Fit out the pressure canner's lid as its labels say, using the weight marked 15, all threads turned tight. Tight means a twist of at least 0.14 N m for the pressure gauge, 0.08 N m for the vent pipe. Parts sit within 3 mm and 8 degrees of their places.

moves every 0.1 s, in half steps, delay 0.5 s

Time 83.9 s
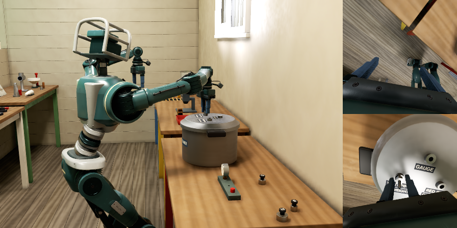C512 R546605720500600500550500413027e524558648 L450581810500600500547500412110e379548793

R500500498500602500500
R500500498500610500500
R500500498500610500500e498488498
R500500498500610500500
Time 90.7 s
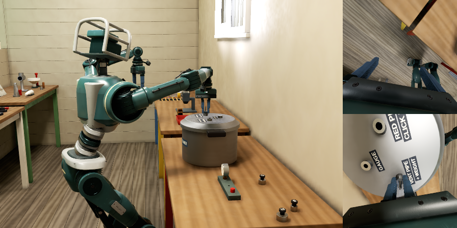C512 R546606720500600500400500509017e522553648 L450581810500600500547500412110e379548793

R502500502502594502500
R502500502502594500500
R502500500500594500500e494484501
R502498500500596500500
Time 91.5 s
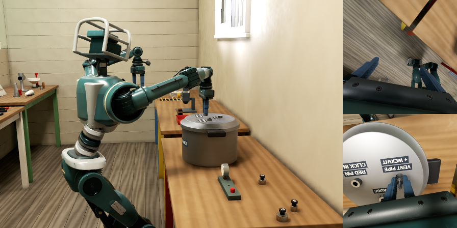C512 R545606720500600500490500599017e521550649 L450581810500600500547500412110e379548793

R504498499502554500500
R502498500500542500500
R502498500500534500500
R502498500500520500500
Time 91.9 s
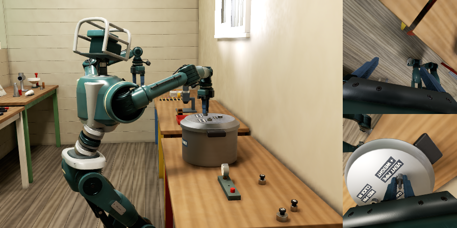C512 R545606720500600500555500583017e520548650 L450581810500600500547500412110e379548793

hold
hold
R502498498500500500517
hold
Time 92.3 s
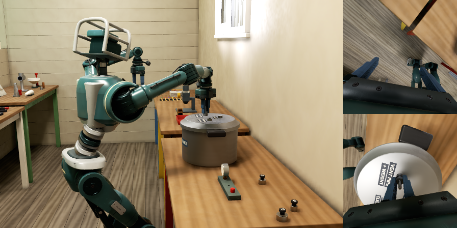C512 R546606720500600500585500553017e520547650 L450581810500600500547500412110e379548793

hold
hold
hold
hold
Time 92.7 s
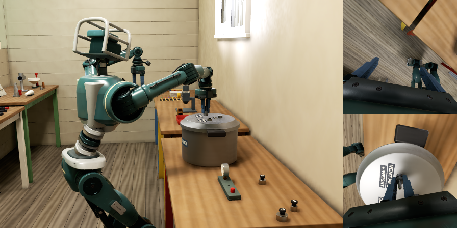C512 R546606720500600500589500546017e519546650 L450581810500600500547500412110e379548793

R500482500
R500462500
R500444500
R501440494500496500504
R503448470500486500500
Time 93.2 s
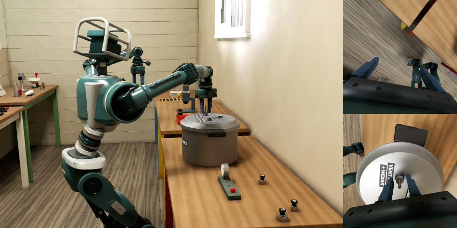C512 R546605720500600500589500546034e519546650 L450581810500600500547500412110e379548793

R507466443500474500500
R511484415500456500500
R514500398500440500500
R512512393500424500500
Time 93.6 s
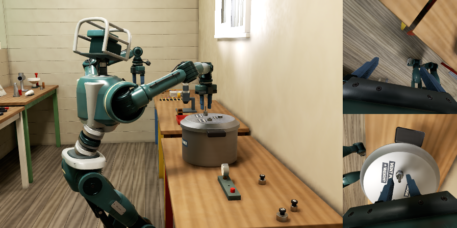C512 R546598720500600500589500546034e518544650 L450581810500600500547500412110e379548793

R512520393498414500500e513514394
R512524393498408500500e505518398
R512528393498406500500
R513532394500404500500
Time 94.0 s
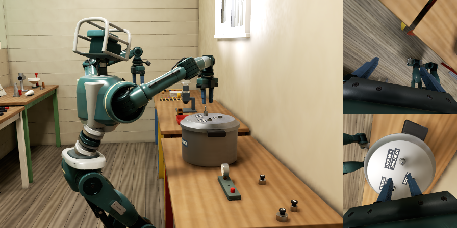C512 R547591711500600500581500558038e520539639 L450581810500600500547500412110e379548793

R513536396500406500500
R511538397498406500500
R512542399498404500500
R512546399500404500500e473538420
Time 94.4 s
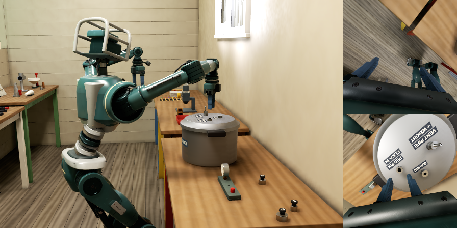C512 R550594685500600500528500596038e523542615 L450581810500600500547500412110e379548793

R512548399500404500500
R512548401498404500500
R513552403498404500500
R511554405500404500500
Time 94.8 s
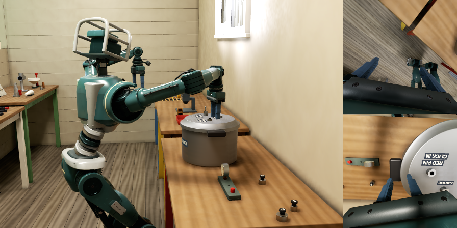C512 R552601663500600500459500591038e521551594 L450581810500600500547500412110e379548793

R511556405500406500500
R511556405500406498500
R511560405500404498500
R512560407500404500500
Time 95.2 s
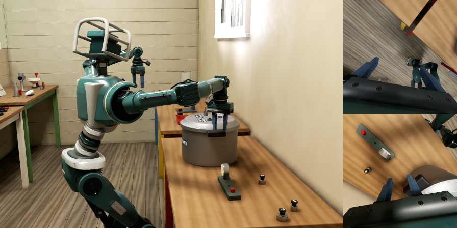C512 R555612641500600500410500543038e515560578 L450581810500600500547500412110e379548793

R512562409498404500500
R511564413498406498500
R509564416500412498500
R508558426500424500500
